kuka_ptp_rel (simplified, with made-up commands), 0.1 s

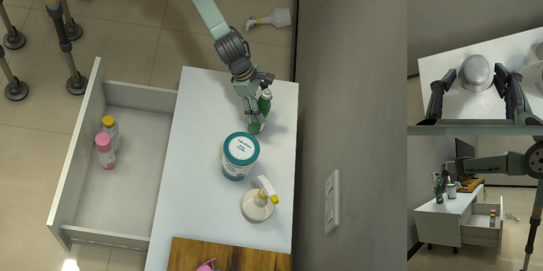R joints 41 86 86 36 119 65 -47, 696 -682 542, 44 -31 -84, -58 -81 -1, 77. Torso joints 364. Camera 276 -1373 1779, 16 45 -88, 98 -21 7

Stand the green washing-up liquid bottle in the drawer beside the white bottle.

PTP_REL {A1 -0.18, A2 -0.10, A3 0.11, A4 0.36, A5 0.22, A6 -0.16, A7 -0.27}
GRIP(41.6)
